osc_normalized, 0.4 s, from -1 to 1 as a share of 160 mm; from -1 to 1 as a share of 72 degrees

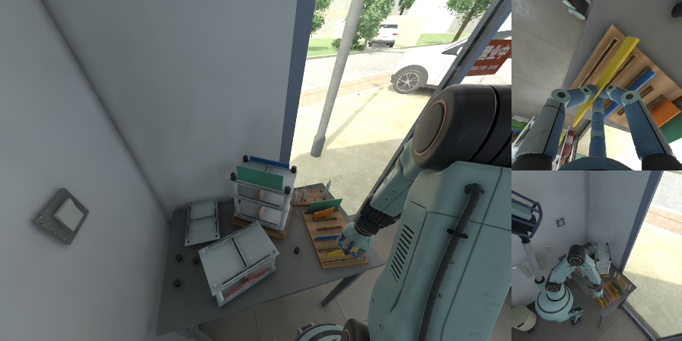R 229 -248 89, 1 0 -100, 99 -11 1, 0, tips 0 -8 145, 5 5 145, -4 5 145. Base. Camera 52 183 747, 72 -24 -65, -31 -95 0

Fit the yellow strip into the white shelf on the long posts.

[0.022, 0.316, 0.316, -0.002, 0.003, 0.393, 0.15, 0.000, 0.000, 0.000, 0.000, 0.000, 0.000, 0.000, 0.000, 0.000, 0.000, 0.000, 0.000]
